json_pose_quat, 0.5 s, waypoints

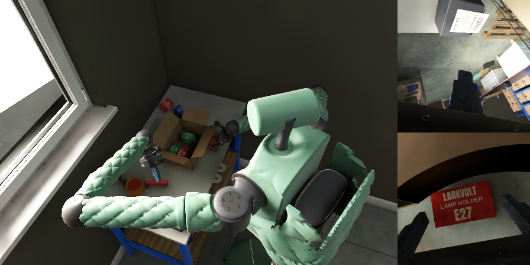R 591 -265 50, 47 16 -87, 29 -96 -1, 110. L 553 223 277, -64 31 -71, -75 -44 49, 0. Base. Camera -194 612 1597, 46 -43 -77, -74 -67 -7
{"right": {"position": [0.591, -0.265, 0.050], "rotation": [0.045, -0.956, -0.142, -0.254], "gripper": 0.110}, "left": {"position": [0.553, 0.223, 0.277], "rotation": [0.061, 0.759, -0.527, -0.377], "gripper": 0.000}, "base": [0.000, 0.000, 0.000]}

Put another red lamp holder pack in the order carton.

{"right": {"position": [0.597, -0.262, 0.036], "rotation": [0.045, -0.955, -0.143, -0.254], "gripper": 0.081}, "left": {"position": [0.552, 0.223, 0.277]}, "base": [0.000, 0.000, 0.001]}
